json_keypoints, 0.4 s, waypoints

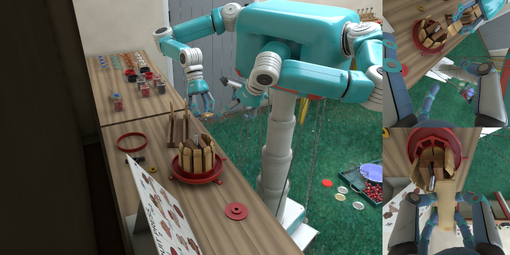R 414 -109 1069, 20 46 -86, -39 85 36, 40, tips 0 -27 122, 26 0 122, 0 26 122, -27 0 122. L 439 86 1172, -23 -52 -82, -18 -81 56, 54, tips 0 40 123, 96 0 108, 0 -28 123, -96 0 108. Base. Camera 1166 615 1664, -58 -61 -53, -71 70 -3
{"right": {"points": [389.8, -164.2, 1172.8, 426.0, -134.2, 1058.5, 402.5, -83.8, 1079.8], "thumb": [0.0, -26.7, 122.1], "index": [26.3, 0.0, 122.4], "middle": [0.0, 26.3, 122.2], "ring": [-26.8, 0.0, 122.1]}, "left": {"points": [467.0, 147.6, 1270.6, 432.8, 55.4, 1192.3, 446.0, 115.8, 1150.8], "thumb": [0.0, 39.6, 123.4], "index": [96.0, 0.0, 108.1], "middle": [0.0, -28.3, 123.5], "ring": [-96.0, 0.0, 108.1]}, "base": [0.0, 0.0, 0.000]}

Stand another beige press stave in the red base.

{"right": {"points": [389.7, -164.3, 1172.9, 422.9, -127.9, 1061.3, 405.3, -90.1, 1077.2], "thumb": [0.0, -11.9, 115.4], "index": [4.3, -3.0, 112.4], "middle": [0.0, 4.7, 112.3], "ring": [-5.8, -3.0, 113.1]}, "left": {"points": [492.0, 105.7, 1222.2, 450.7, 10.1, 1158.5, 459.6, 38.0, 1126.0], "thumb": [0.0, 18.7, 123.4], "index": [95.7, 0.0, 108.5], "middle": [0.0, -16.2, 123.5], "ring": [-95.7, 0.0, 108.5]}, "base": [0.2, 0.0, 0.000]}
